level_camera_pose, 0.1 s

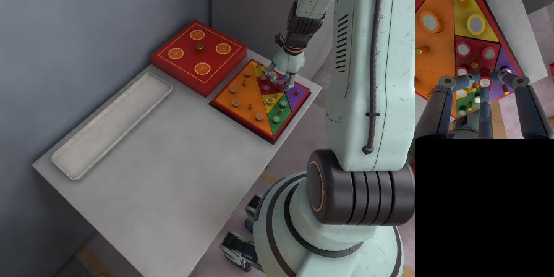R 246 674 581, 0 100 0, 97 0 -23, 20, tips 0 -18 145, 16 9 145, -15 8 145. Base. Camera 1514, -1 88 47, 100 1 0
R562669395500600500597500477020t500500500i500500500m500500500 B500500500

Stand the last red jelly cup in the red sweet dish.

R562670395500600500597500477005t500507497i491495496m509495496
